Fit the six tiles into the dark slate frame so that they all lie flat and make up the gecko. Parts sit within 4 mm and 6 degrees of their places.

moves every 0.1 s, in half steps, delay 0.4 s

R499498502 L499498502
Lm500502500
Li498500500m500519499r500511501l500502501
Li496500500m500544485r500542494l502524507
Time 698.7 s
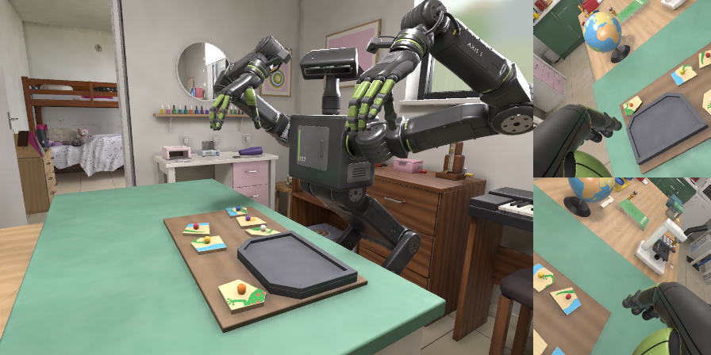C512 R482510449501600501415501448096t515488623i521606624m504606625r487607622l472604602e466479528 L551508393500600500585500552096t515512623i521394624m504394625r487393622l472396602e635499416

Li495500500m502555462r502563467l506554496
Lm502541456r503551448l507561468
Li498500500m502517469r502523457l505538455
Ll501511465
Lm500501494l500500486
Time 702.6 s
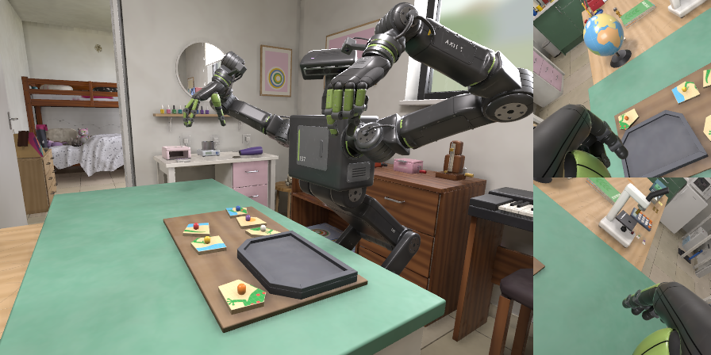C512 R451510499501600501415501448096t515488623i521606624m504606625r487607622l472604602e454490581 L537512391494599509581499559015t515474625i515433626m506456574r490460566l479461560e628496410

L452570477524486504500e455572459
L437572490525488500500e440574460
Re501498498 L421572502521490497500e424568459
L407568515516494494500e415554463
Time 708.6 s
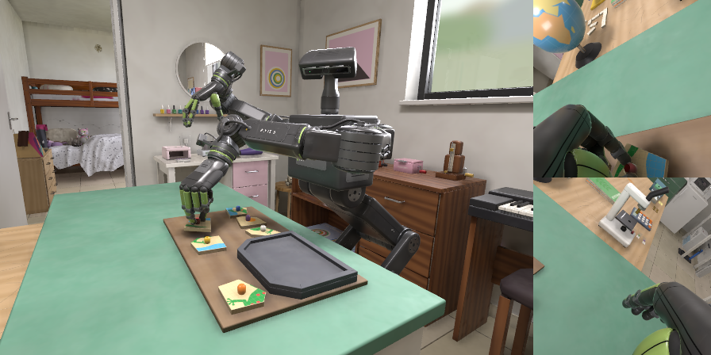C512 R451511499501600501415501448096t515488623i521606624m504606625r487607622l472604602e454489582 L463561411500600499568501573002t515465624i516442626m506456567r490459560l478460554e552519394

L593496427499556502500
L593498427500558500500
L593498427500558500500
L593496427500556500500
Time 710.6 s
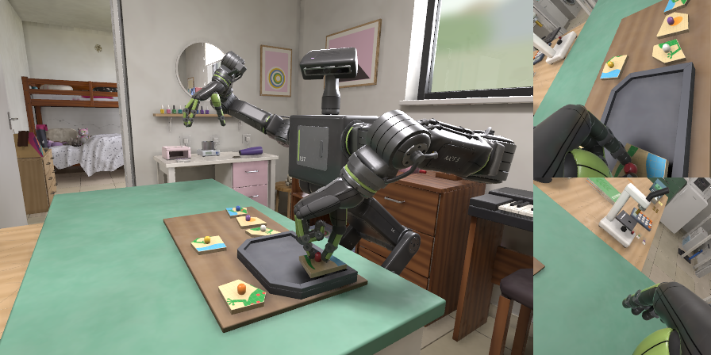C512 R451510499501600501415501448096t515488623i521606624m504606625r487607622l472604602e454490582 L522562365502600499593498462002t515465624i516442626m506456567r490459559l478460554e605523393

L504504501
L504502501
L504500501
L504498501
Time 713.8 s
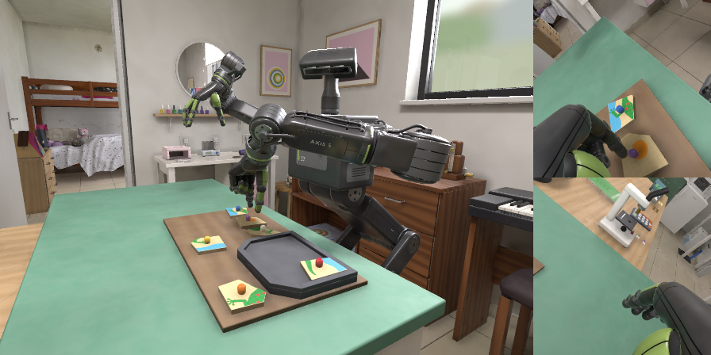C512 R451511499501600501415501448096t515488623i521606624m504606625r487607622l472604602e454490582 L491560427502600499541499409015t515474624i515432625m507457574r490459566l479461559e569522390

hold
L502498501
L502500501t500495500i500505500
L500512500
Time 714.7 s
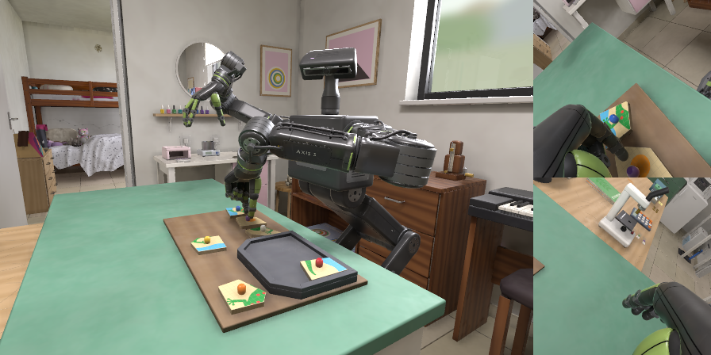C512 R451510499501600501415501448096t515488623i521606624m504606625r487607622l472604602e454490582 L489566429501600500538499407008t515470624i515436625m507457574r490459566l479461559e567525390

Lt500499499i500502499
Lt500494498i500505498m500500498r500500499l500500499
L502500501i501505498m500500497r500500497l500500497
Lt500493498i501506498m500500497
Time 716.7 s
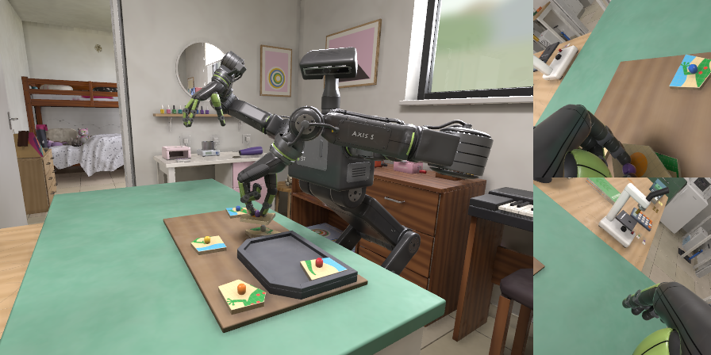C512 R451510499501600501415501448096t515488623i521606624m504606625r487607622l472604602e454490582 L496557405500600500599500490002t515466624i516442625m507456566r490459559l478459553e594520390

L519496445500426500500
L519498445500424500500
L517498444500424500500e478490496
L517498444501424498500
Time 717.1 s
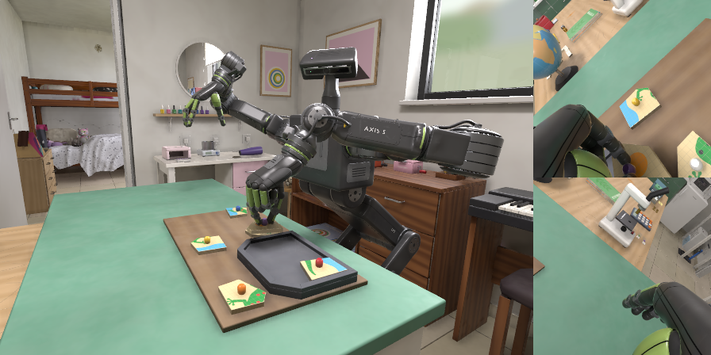C512 R451510499501600501415501448096t515488623i521606624m504606625r487607622l472604602e454490582 L500557392500600501589500546002t515466624i516442625m507456566r490459559l478459553e597520391

L519496445499424498500
L518498447499426498500
L518500447501426498500t502494499
L516506446501426498500
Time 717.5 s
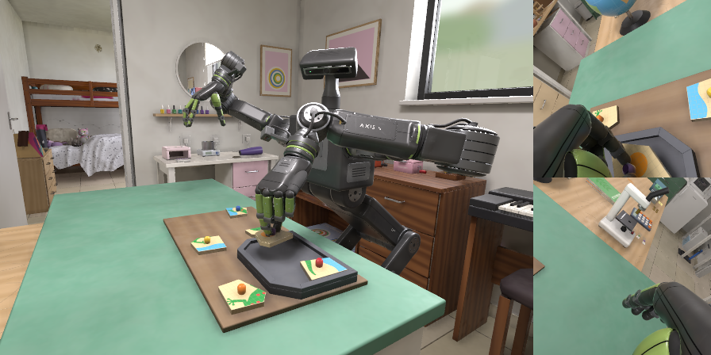C512 R451510499500600501415501448096t515488623i521606624m504606625r487607622l472604602e454489582 L504557379499600501550500587002t515466624i516442625m507456566r490459559l478459553e593518390

L515510450501432498500e455496499
L511516468500452500500
L506518485498474499500
L505512495
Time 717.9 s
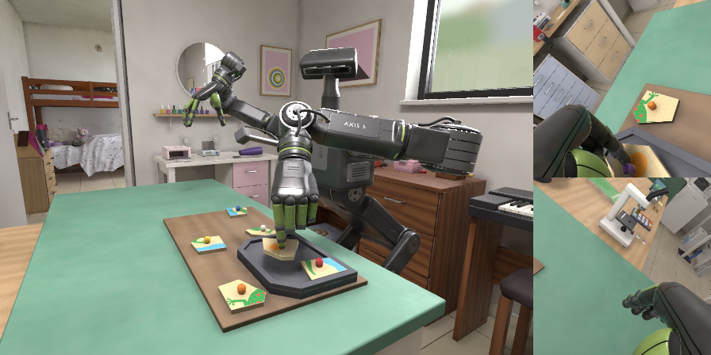C512 R451510499501600501415501448096t515488623i521606624m504606625r487607622l472604602e454489582 L508557367499600500495500600002t515466625i516442625m507456566r490459559l478459553e584518389

L502502501500498500500
hold
hold
hold
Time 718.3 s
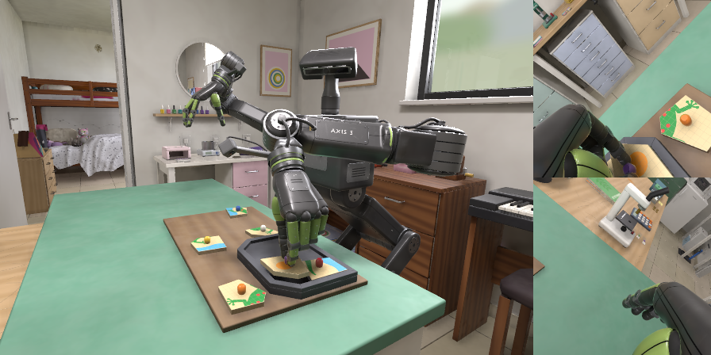C512 R451510499501600501415501448096t515488623i521606624m504606625r487607622l472604602e454490582 L510561361500600499471501596002t516466625i516442625m507456566r490459559l478459553e580519389

hold
L499496504
hold
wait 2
L503496505502502501500t500494498
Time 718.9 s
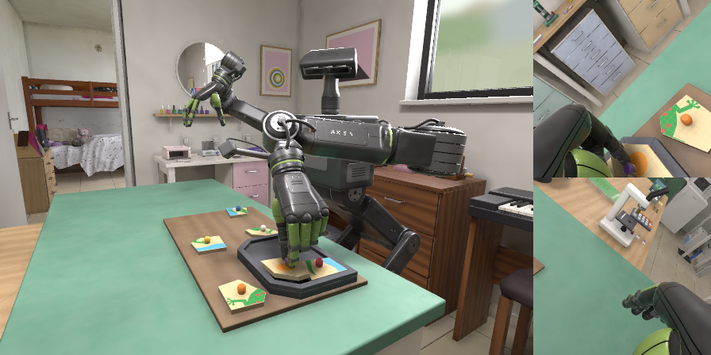C512 R451510499501600501415501448096t515488623i521606624m504606625r487607622l472604602e454490582 L510561361500600499471500596002t516466625i516442625m507456566r490459559l478459553e579519389

L505496505503504503500
L503498503
L503502503
L501504502
L502506501
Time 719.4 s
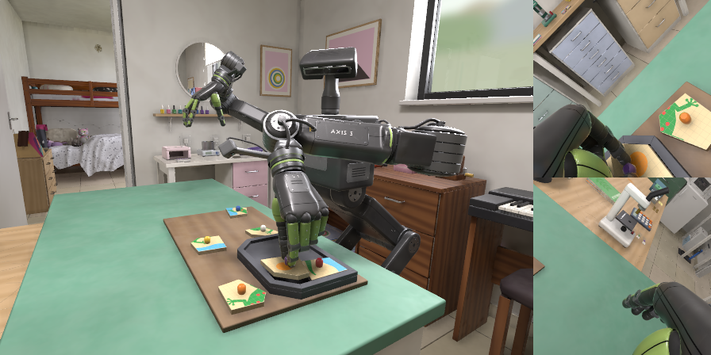C512 R451510499501600501415501448096t515488623i521606624m504606625r487607622l472604602e454490582 L510561362499600501472499596002t515466624i516442625m507456566r490459559l478459553e580519389

L502506499
L503504497
L502500494
L502500494
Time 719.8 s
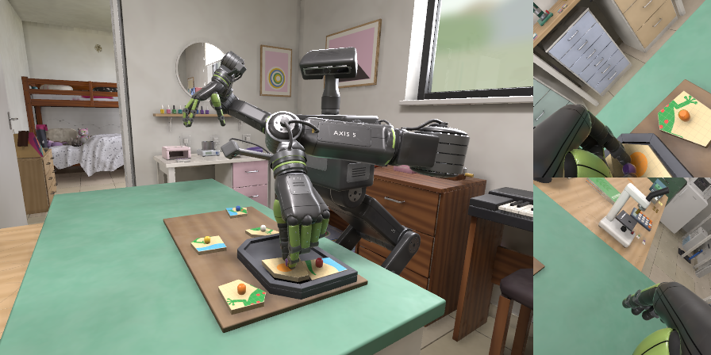C512 R451510499501600501415501448096t515488623i521606624m504606625r487607622l472604602e454490582 L510563362498600501473498596002t515466624i516442625m507456566r490459559l478459553e581519389

hold
hold
L501496502t500495499i500504499
Lt500498500i500501500
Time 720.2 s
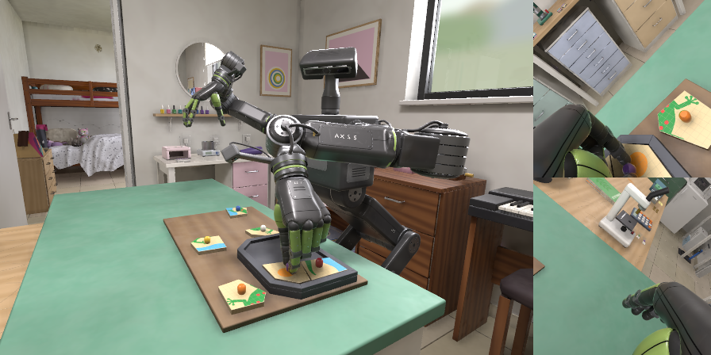C512 R451510499501600501415501448096t515488623i521606624m504606625r487607622l472604602e454490582 L511564361498600501473498596002t515466624i516442625m507456566r490459559l478459553e581520389

Lt500501500i500499500
L501496502t500503500i500497500
L501492502t500505500i499495500
L501488504t500508500i499491500m500501503r500500502l500500502
L500478508t500505500i499493500m500502504l500500503
L497470518i500496500m500502504l501502505
L489472549500504500500m500500502r500500502l501502503
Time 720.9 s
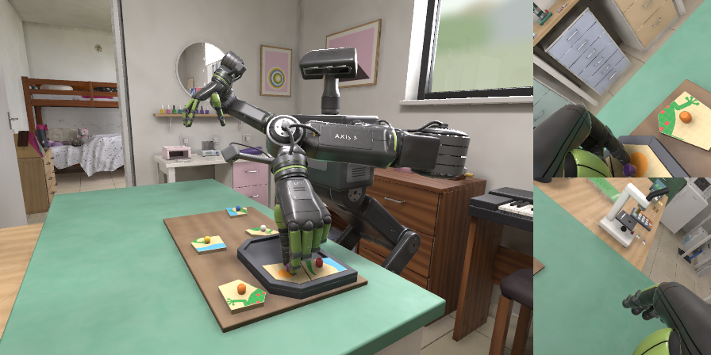C512 R451510499501600501415501448096t515488623i521606624m504606625r487607622l472604602e454490582 L511564361498600501472498596005t515468625i516440625m507456566r490459559l478459553e581520389

L482478584500508500500m500500502r500500502l501501503
L476486607499510498500r500500502e470474503
L473494619499510498500m499500502r500500502e459454506
L474496623499510498500r500500502e447446511
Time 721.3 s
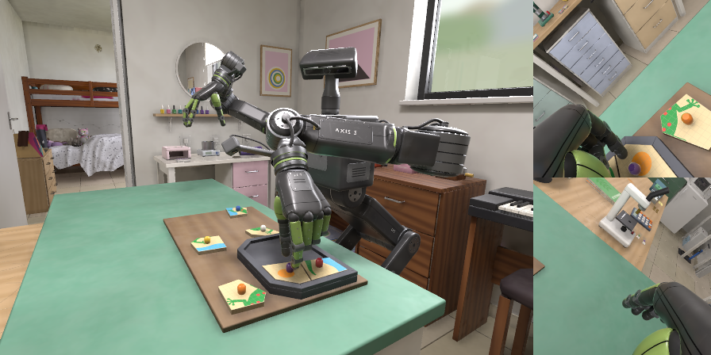C512 R451510499501600501415501448096t515488623i521606624m504606625r487607622l472604602e454490582 L510559363498600501473498596014t515474625i515432625m507458570r490459561l478460557e580518389

L475500622499512498500r500500502e442434518
L477510614501510498500m500499501e436434525
L480518600501508498500r500501501e435444528
L489524565501506498500m500499501r500501501e452460525
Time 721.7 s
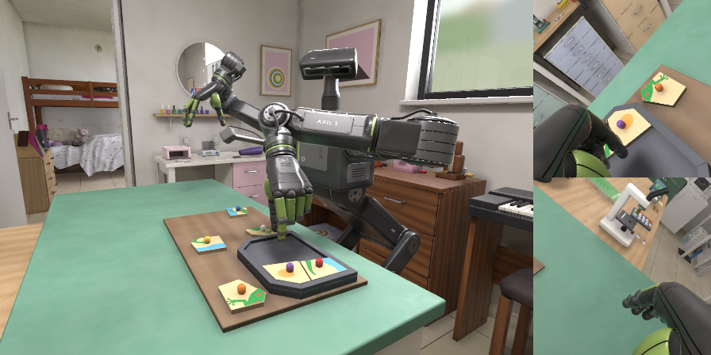C512 R451510499501600501415501448096t515488623i521606624m504606625r487607622l472604602e454490582 L504557387499600500480500598014t515474625i515432626m506458572r490459564l479461559e571510390

L496524530m500499501e475476516
L499514510m500499501e490490508
hold
hold
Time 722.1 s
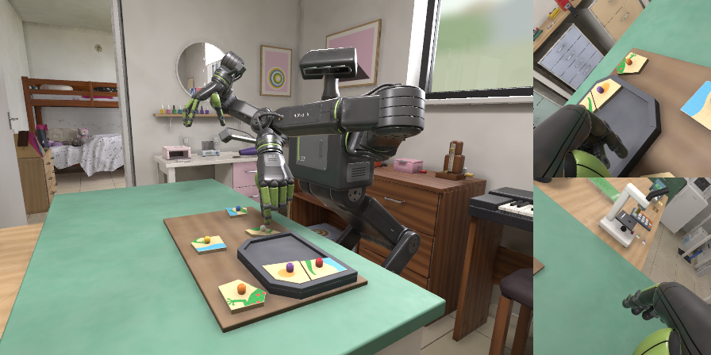C512 R451510499501600501415501448096t515488623i521606624m504606625r487607622l472604602e454490582 L499560410500600499487501599015t515474625i515432626m506457573r490459565l479461559e559498396

hold
hold
hold
hold
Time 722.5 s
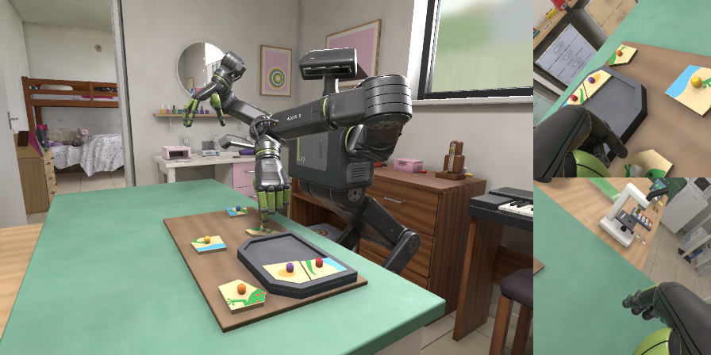C512 R451510499501600501415501448096t515488623i521606624m504606625r487607622l472604602e454490582 L499563412500600499488501599015t515474625i515432626m506457574r490460566l479461559e557497397

L504500499
hold
L502498501
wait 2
L499508502t500494500i500505500
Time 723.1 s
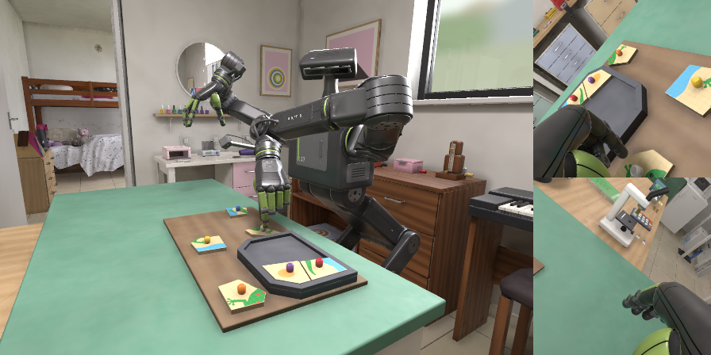C512 R451510499501600501415501448096t515488623i521606624m504606625r487607622l472604602e454490582 L499563412500600500488500599015t515474625i515432626m506457574r490460566l479461559e558497396

L498518501
L500516500t500494500i500506500
L500508500t500494500i500506500
L502504501t500495500i501506500
Lt500495500i501506500
Lt500498499i500502499
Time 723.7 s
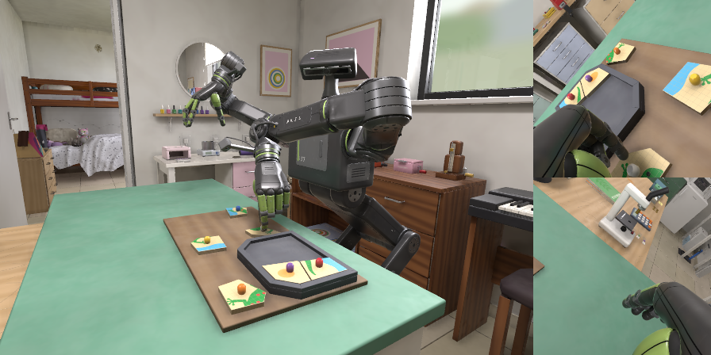C512 R451510499501600501415501448096t515488623i521606624m504606625r487607622l472604602e454490582 L499566412500600500488500599008t515469625i515436626m506457574r490460566l479461559e557499396

Lt500493498i500506498m500500499r500500499l500500499
Li501506497m500500497r500500497l500500497
Lt500492498i501507498
L502496501t501493498m500500497r500500497
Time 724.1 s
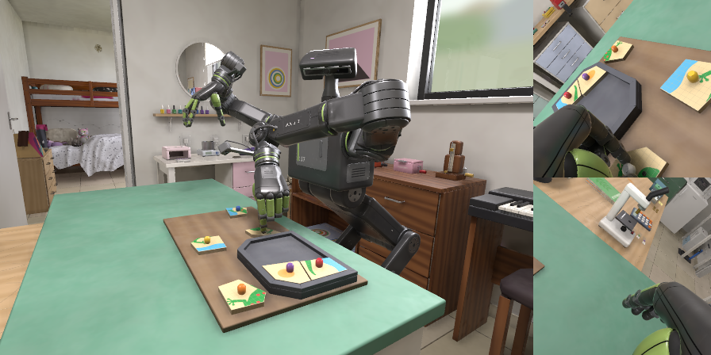C512 R451510499501600501415501448096t515488623i521606624m504606625r487607622l472604602e454490582 L499567412500600499488501599002t515466625i516441626m506456574r490460566l479461559e556499396

L502484499500504500500m500500497r500500497l501499498
L501470496500508500500
L501462490500522500500m500500497r500499498l500499498
L501460480500538500500
